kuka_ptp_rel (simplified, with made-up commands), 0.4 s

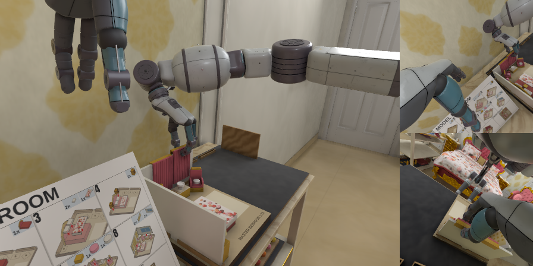R joints 122 -1 -105 54 130 -110 -136, 719 115 969, -6 0 -100, -98 -19 6, 12, tips 21 42 154, 33 74 155, 9 75 154. L joints 90 108 -33 132 98 -74 33, 464 452 1228, 0 0 -100, -100 0 0, 119, tips 22 14 152, 30 -130 154, 6 -130 154. Torso joints 427. Base. Camera 130 564 1287, 70 -63 -34, -65 -76 5

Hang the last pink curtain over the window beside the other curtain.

R: PTP_REL {A1 -0.23, A2 0.08, A3 -0.32, A4 0.98, A5 -1.13, A6 0.98, A7 0.84}
R: GRIP(0.0)
